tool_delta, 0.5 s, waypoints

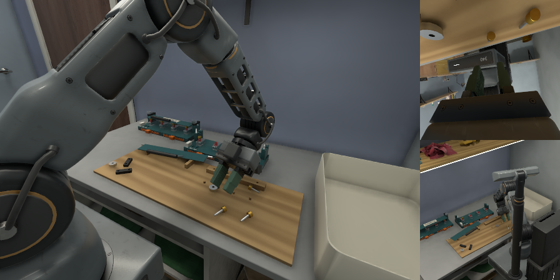R 35 290 379, -50 66 -56, 74 0 -67, 28. Base. Camera 377, 0 41 91, 100 -1 0

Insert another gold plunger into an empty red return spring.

R515510524522487517500 B500500500
